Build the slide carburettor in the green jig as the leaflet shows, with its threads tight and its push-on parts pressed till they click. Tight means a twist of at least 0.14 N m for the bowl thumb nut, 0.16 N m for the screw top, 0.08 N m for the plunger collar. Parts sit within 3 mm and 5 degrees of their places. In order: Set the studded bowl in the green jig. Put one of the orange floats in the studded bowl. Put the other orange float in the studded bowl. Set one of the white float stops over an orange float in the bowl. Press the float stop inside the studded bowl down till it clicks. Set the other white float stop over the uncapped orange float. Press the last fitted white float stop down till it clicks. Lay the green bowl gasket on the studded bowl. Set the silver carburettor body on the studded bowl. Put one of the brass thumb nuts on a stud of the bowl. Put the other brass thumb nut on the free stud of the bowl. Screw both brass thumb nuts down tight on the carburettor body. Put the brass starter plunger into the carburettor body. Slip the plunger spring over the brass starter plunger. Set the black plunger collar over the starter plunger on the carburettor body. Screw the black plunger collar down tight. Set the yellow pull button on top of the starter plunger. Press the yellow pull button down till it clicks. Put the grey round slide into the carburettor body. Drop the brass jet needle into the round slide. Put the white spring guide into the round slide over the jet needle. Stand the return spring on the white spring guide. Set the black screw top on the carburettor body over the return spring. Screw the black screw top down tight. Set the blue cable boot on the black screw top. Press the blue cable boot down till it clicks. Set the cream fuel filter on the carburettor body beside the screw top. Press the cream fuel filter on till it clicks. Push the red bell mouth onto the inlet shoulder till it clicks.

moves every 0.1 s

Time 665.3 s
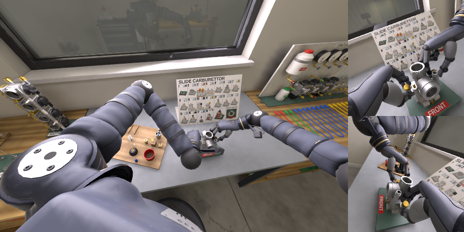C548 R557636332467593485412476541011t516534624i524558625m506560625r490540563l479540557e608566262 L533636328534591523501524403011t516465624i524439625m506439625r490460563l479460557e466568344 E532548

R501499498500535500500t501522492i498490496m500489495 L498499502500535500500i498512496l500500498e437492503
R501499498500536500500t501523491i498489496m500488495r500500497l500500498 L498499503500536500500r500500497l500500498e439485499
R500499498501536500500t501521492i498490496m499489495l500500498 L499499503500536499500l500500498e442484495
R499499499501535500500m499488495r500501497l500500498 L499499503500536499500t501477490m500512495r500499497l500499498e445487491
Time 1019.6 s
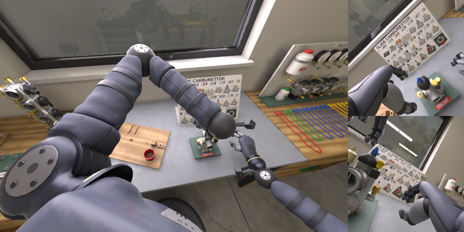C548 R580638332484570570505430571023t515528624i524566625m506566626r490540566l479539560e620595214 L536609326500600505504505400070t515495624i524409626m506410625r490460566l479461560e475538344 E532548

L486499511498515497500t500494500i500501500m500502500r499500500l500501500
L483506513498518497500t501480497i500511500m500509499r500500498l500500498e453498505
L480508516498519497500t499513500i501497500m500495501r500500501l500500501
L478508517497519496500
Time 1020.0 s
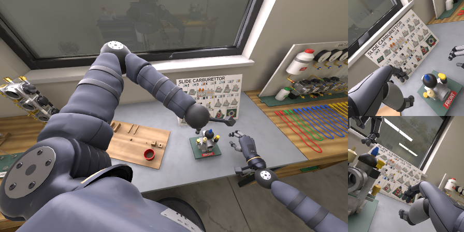C548 R580638332484570570505430571023t515528624i524566625m506566626r490540566l479539560e620594214 L529610332505600501480502402046t516479624i524417626m506418625r490460565l479461558e455537346 E532548

L477509517497518496500
L477509518498518496500t500506500
L478509518498518496500e443508485
L478509517497519496500e446507481
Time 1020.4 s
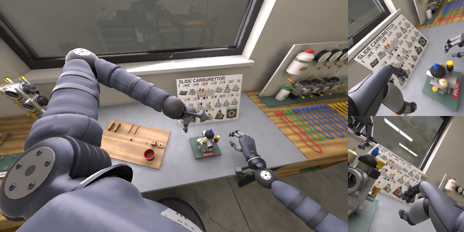C548 R580638332484570570505430571023t515528624i524566625m506566626r490540566l479539560e621594214 L519614340511599494451500413066t515494624i524413626m506413625r490460566l479461560e430540342 E532548

L478509517497519497500e451506480
L478509518497518497500e457510479
L479510517497518496500e463513479
L479510515497519496500e468512480
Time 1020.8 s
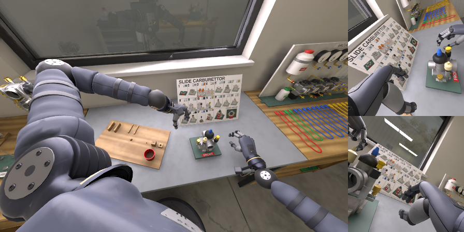C548 R580638332484570570505430571023t515528624i524566625m506566626r490540566l479539560e621595214 L511618346513598487432499426066t515494624i524413626m506413625r490460566l479461560e411545333 E532548

L479508513498519496500e475510482
L480508509498519496500e480507485
L480510506498519497500e487508489
L481509503498519498500e490508492
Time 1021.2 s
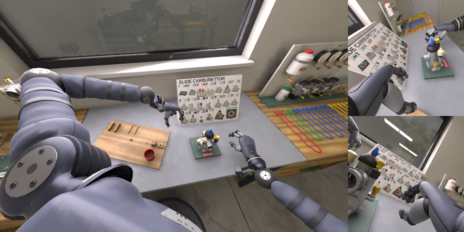C548 R580638332484570570505430571023t515528624i524566625m506566626r490540566l479539560e620595214 L501622350513597479413501450066t515494624i524413626m506413625r490460566l479461560e402549327 E532548

L482509499497519498500
L483509495496519499500
L484509492496519500500
L484509488496519501500
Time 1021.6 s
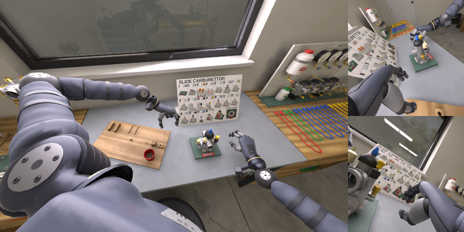C548 R580638332484570570505430571023t515528624i524566625m506566626r490540566l479539560e620595214 L494626348508596472404500472066t515494624i524413626m506413625r490460566l479461560e400551325 E532548

L484509485496519501500
L485509481496519501500
L485509480496519501500
L485509479495519501500
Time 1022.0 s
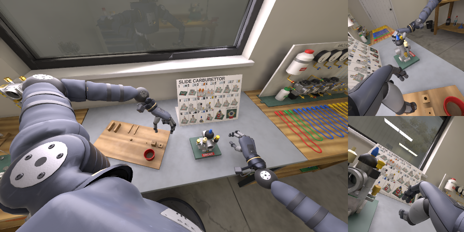C548 R580638332484570570505430571023t515528624i524566625m506566626r490540566l479539560e620595214 L487629340498594466400498500066t515494624i524413626m506413625r490460566l479461560e401553325 E532548

L485509478495519501500
L485509478496519501500
L485510478496519502500
L485510478496518502500e508500507
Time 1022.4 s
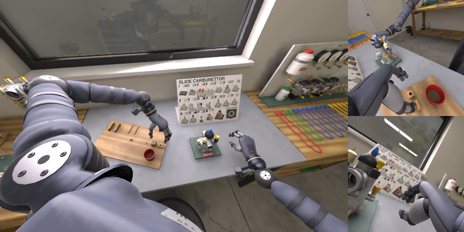C548 R580638332484570570505430571023t515528624i524566625m506566626r490540566l479539560e620595214 L479634330485591462405497531066t515494624i524413626m506413625r490460566l479461560e402554327 E532548

L486509478496518501500
L486509478496519501500
L485509478495519501500
L486508480496517501500
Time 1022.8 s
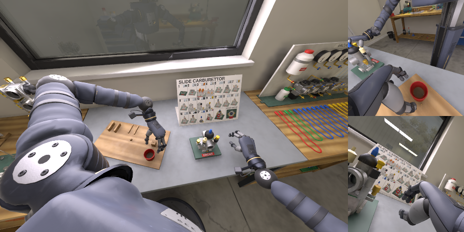C548 R580638332484570570505430571023t515528624i524566625m506566626r490540566l479539560e620595214 L474637322475589462415499553066t515494624i524413626m506413625r490460566l479461560e405555329 E532548

L488507483497514501500
L491506486497511501500
L493505489498509501500
L496502494499505501500
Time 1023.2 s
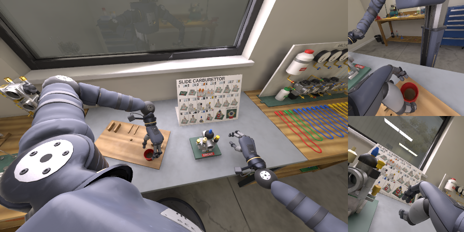C548 R580638332484570570505430571023t515528624i524566625m506566626r490540566l479539560e620595214 L469640315466587464427500568066t515494624i524413626m506413625r490460566l479461560e407557331 E532548

hold
L500500500
hold
L500501500
L500505500
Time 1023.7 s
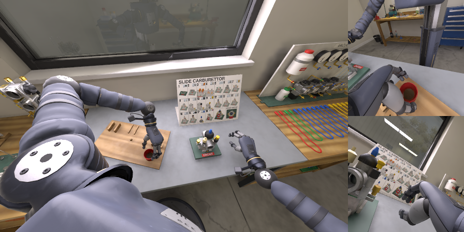C548 R580638332484570570505430571023t515528624i524566625m506566626r490540566l479539560e620595214 L469641315466587463427500568066t515494624i524413626m506413625r490460566l479461560e408557331 E532548

L501511500
L501515500
L501516500
L500514500e508503505
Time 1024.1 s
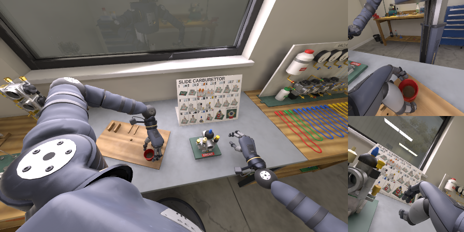C548 R580638332484570570505430571023t515528624i524566625m506566626r490540566l479539560e620595214 L469647315466586463427500568066t515494624i524413626m506413625r490460566l479461560e410559332 E532548

L500510500
L500505500
hold
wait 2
Lt500494500i500503500m500505500
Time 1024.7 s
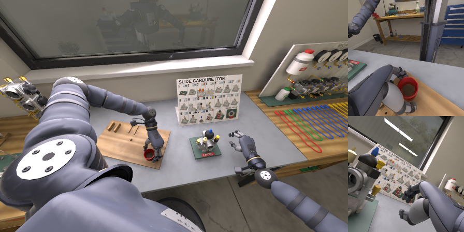C548 R580638332484570570505430571023t515528624i524566625m506566626r490540566l479539560e621594214 L469649315466587463427500568066t515494624i524413626m506413625r490460566l479461560e412559333 E532548

hold
Li500504500m500505500
Lt500495500i500504500m500505500
Lt500496500i500504500m500505500
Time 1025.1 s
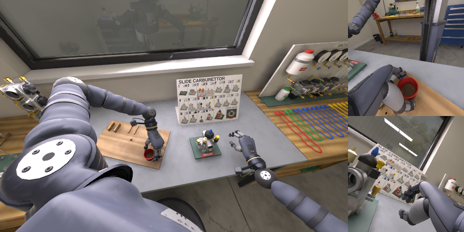C548 R580638332484570570505430571023t515528624i524566625m506566626r490540566l479539560e620594214 L469649315466587463427500568055t515488624i524417626m506419625r490460566l479461560e412559333 E532548

Lt500496500i500505500m500505500
Lt500496500i500505500m500505500
Lt500501500i500506500m500505500
Li500506500m500501500
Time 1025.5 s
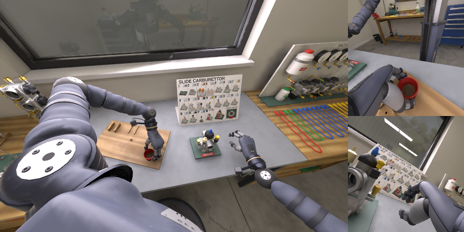C548 R580638332484570570505430571023t515528624i524566625m506566626r490540566l479539560e620594214 L469649315466587463427500568047t515486624i524423626m506424626r490460566l479461560e412559333 E532548

Li500506500
Li500506500
Lt500498500i500502500m500501500
Lt501489499i499504499m500505499r500500499l500500499
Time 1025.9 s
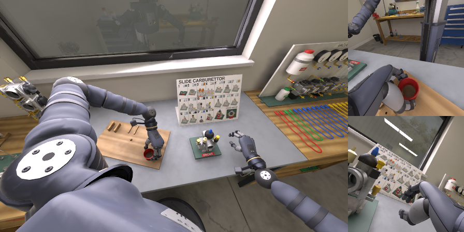C548 R580638332484570570505430571023t515528624i524566625m506566626r490540566l479539560e620594214 L469648315466587463427500568047t515488624i524428626m506424626r490460566l479461560e412559333 E532548

Lt501480498i499508498m500509498r500500497l500500497
Lt502476496i499511497m500510497l501500497
Lt501478496r500500497
Lt501476495i498513497m500511497r500500497l501499498
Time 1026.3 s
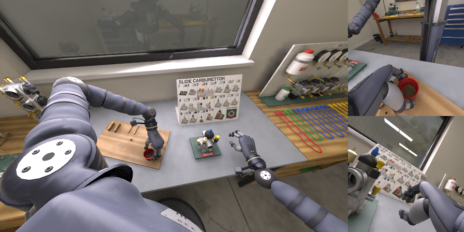C548 R580638332484570570505430571023t515528624i524566625m506566626r490540566l479539560e620594214 L469648315466587464427500568043t515485625i524428625m506426625r490460563l479461557e412559333 E532548

Ll501500498
Lr500500497l500500498
Lr500500497l500500498
hold
R500498500 L500499500r500499497l500499498
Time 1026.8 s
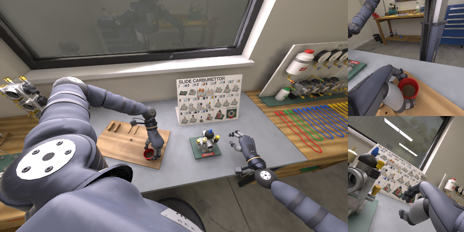C548 R580638332484570570505430571023t515528624i524566625m506566626r490540566l479539560e620595214 L469648315466587464427500568042t515485624i524428625m506427625r490460559l479460553e412559333 E532548

R500494500e501491501 L500494500e500494500
R500487500e501484501 L500487500e500487500
R500480500e500479501 L500480500r499499499l500499499e500480500
R500475499e501477500 L500475499e499477500
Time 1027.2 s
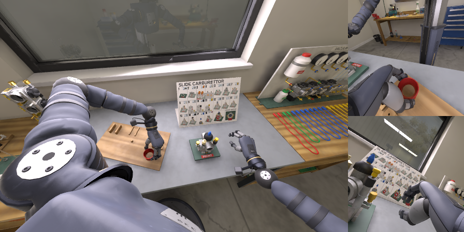C548 R580638332484570570505430571023t515528624i524566625m506566626r490540566l479539560e621595215 L469648315466587463427500568042t515485624i524428625m506427625r490459557l478459552e412560333 E532548

R500472500e502475500 L500472499e497476499
R500475500e501477500 L500475500r500498499e498478499
R500478500e500479500 L500478500e500479500
R500480500e500480500 L500480500e501479501
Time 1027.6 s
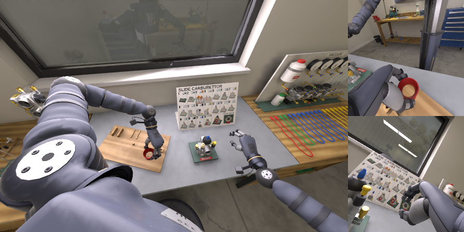C548 R580636332484570570505430571023t515528624i524566625m506566626r490540566l479539560e621594215 L469647315466587463427500568042t515485624i524428625m506427625r490457556l478458551e411560333 E532548

R500481500e500481500 L500481500e501480501
R500481499e500481500 L500481499e500481500
R500481499e500481500 L500481499e500481500
R500481500e500481500 L500481500e500481500
